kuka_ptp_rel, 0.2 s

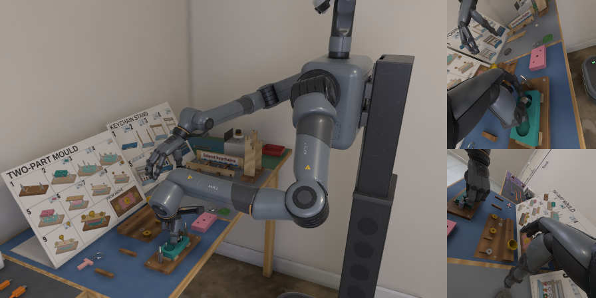R joints 63 17 -72 79 62 -40 2, 564 198 130, 5 13 -99, 32 94 14, 96, tips 17 -13 122, 29 106 123, 6 107 125, -18 107 121. L joints -20 45 10 109 77 -70 -59, 395 401 33, 1 0 -100, -58 81 0, 3, tips 17 -31 108, 25 -58 110, 6 -44 65, -13 -42 58. Torso joints 724. Camera -160 1156 682, 43 -83 -36, -89 -46 1

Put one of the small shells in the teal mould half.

L: GRIP(5.5)
L: SET_thumb({thumb_x 0.0, thumb_y 1.9, thumb_z 0.0})
L: SET_index({index_x 0.0, index_y -3.2, index_z -0.3})
